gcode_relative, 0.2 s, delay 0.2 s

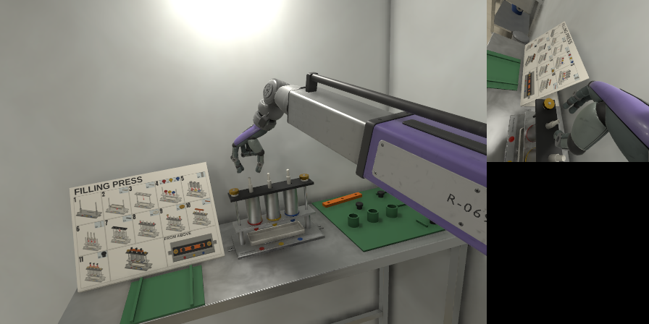R 749 253 1116, 0 -1 -100, 58 82 0, 42, tips 15 19 122, 23 76 123, 6 76 123, -9 32 78, -18 32 70. Base. Camera 8 356 1366, 95 -12 -29, -16 -98 -14

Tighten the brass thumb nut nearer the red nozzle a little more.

G91 G1 X-1.0 Y18.6 Z-6.8 A-0.1 B-0.3 C7.8 S42.1
